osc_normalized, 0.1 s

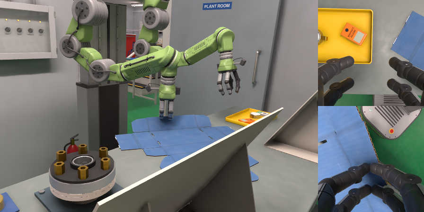R 389 -35 937, -10 10 -99, -68 72 14, 0, tips 18 -7 146, 18 5 146, -18 6 146, -18 -7 146. L 518 269 1032, 26 0 -97, 0 -100 0, 50, tips 18 33 147, 18 -32 146, -18 -34 147, -18 34 147. Base. Camera 1057 -809 1269, -65 71 -27, 73 68 5

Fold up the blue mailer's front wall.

[0.047, 0.064, 0.001, 0.007, -0.004, -0.149, 1.00, 0.000, 0.000, 0.000, 0.000, 0.000, 0.000, 0.000, 0.000, 0.000, 0.000, 0.000, 0.000, 0.000, 0.000, 0.000, 0.000, 0.000, 0.000, 0.21, 0.000, 0.000, 0.000, 0.000, 0.000, 0.000, 0.000, 0.000, 0.000, 0.000, 0.000, 0.000, 0.000, 0.000, 0.000]
